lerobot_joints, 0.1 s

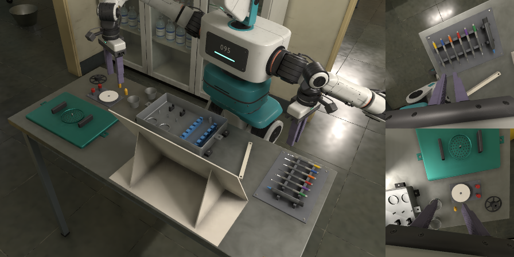R joints 131 51 -120 97 -65 91 -134, 456 -294 985, 0 0 -100, -12 -99 0, 70. L joints 118 103 -85 140 -68 115 -52, 217 385 953, 0 0 -100, 100 -6 0, 19. Torso joints 277. Base. Camera 1078 686 1714, -56 -50 -66, -70 72 5
{"right_j1.pos": 131.4, "right_j2.pos": 50.9, "right_j3.pos": -120.2, "right_j4.pos": 97.3, "right_j5.pos": -65.1, "right_j6.pos": 90.8, "right_j7.pos": -133.7, "right_grip.pos": 54, "left_j1.pos": 117.6, "left_j2.pos": 103.5, "left_j3.pos": -84.9, "left_j4.pos": 139.8, "left_j5.pos": -68.1, "left_j6.pos": 115.1, "left_j7.pos": -52.3, "left_grip.pos": 15, "t1.pos": 276.8, "forward.pos": 0.0, "left.pos": 0.0, "turn_left.pos": 0.0}

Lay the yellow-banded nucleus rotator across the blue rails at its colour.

{"right_j1.pos": 131.4, "right_j2.pos": 50.9, "right_j3.pos": -120.2, "right_j4.pos": 97.4, "right_j5.pos": -65.2, "right_j6.pos": 90.8, "right_j7.pos": -133.6, "right_grip.pos": 54, "left_j1.pos": 110.0, "left_j2.pos": 111.4, "left_j3.pos": -79.5, "left_j4.pos": 138.3, "left_j5.pos": -71.8, "left_j6.pos": 114.6, "left_j7.pos": -55.5, "left_grip.pos": 15, "t1.pos": 277.0, "forward.pos": 0.0, "left.pos": 0.0, "turn_left.pos": 0.0}
